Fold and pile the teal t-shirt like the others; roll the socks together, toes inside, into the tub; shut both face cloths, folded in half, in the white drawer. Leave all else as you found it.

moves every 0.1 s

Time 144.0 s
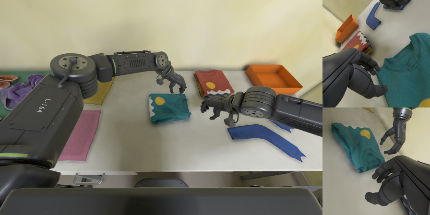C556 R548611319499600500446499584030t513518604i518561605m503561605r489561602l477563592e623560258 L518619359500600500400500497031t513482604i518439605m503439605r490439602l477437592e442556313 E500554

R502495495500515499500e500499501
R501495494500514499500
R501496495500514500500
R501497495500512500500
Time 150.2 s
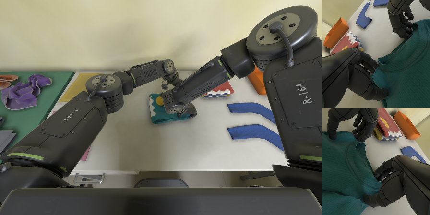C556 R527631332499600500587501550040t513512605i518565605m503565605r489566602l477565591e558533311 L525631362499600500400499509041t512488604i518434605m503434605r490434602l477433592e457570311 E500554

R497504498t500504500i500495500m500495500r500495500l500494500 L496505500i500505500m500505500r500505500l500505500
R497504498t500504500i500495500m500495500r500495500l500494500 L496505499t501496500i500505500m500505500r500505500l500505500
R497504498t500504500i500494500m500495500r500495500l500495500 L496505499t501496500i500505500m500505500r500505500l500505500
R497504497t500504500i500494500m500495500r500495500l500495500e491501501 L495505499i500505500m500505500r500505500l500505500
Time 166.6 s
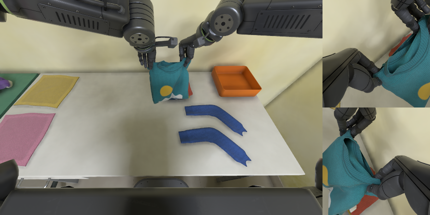C556 R520572353499600500440500580001t516531604i518546607m503544607r489538602l477540592e591518289 L489572348499600500500500400000t509466603i519458606m503458607r489462602l477460592e420506294 E500554

hold
hold
hold
R501499499
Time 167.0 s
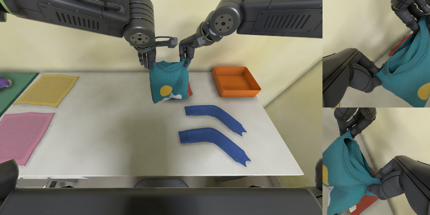C556 R521572353500600500440500580001t516531604i518546607m503544607r489538602l477540592e595518289 L490572348500600500500500400000t509466603i519458606m503458607r489462602l477460592e423506294 E500554

hold
hold
hold
hold
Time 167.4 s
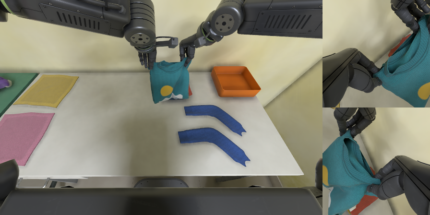C556 R521572353500600500440500580001t516531604i518546607m503544607r489538602l477540592e594518289 L490572348500600500500500400000t509466603i519458606m503458607r489462602l477460592e423506294 E500554

hold
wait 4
L500499499
R501499501 L501500501
R503499504 L503500504
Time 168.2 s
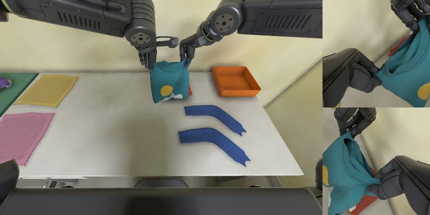C556 R521572354500600500440500580001t516531604i518546607m503544607r489538602l477540592e594518289 L490572349500600500500500400000t509466603i519458606m503458607r489462602l477460592e423506294 E500554

R504500507500501500500 L504500507
R505500508 L505500509500501500500
R506500509 L505500510
R506500510501501500500 L506500511
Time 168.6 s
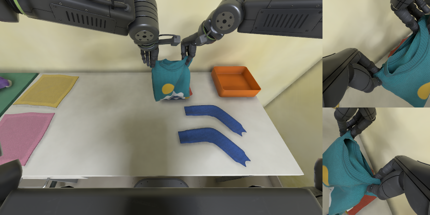C556 R523572356500600500441500580001t516531604i518546607m503544607r489538602l477540592e594519290 L491572352500600500499500400000t509466603i519458606m503458607r489462602l477460592e425508296 E500554

R507500511 L506500512501501499500
R507501511501502500500 L507500513501501499500
R508501512 L507501514501502500500
R508502513 L507502514500502500500
